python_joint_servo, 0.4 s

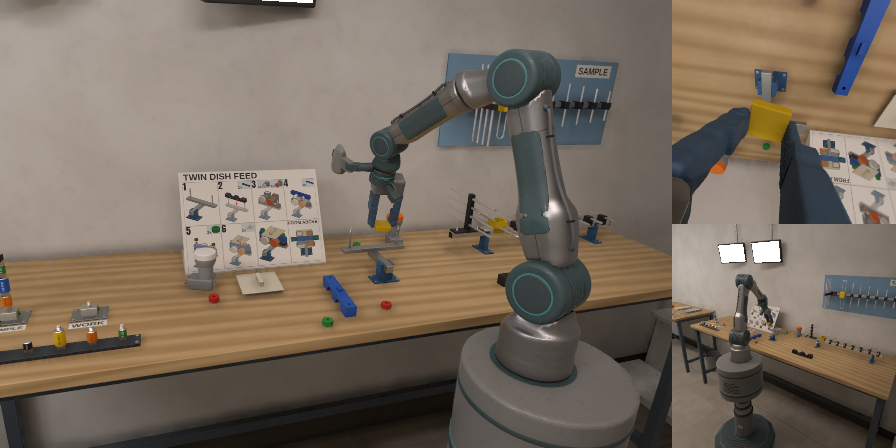R joints 3 13 111 -14 41 41, 557 -69 184, 26 -17 -95, 58 81 2, 42. Torso joints 164. Base. Camera -312 943 631, 67 -67 -33, -69 -72 5
arm.servo_j([0.059, 0.219, 1.944, -0.236, 0.710, 0.724])
arm.gripper.move(0.042)
torso.move(0.164)
base.move(0.000, 0.000, 0.000)

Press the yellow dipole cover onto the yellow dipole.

arm.servo_j([0.283, 0.180, 1.921, -0.133, 0.737, 0.402])
arm.gripper.move(0.033)
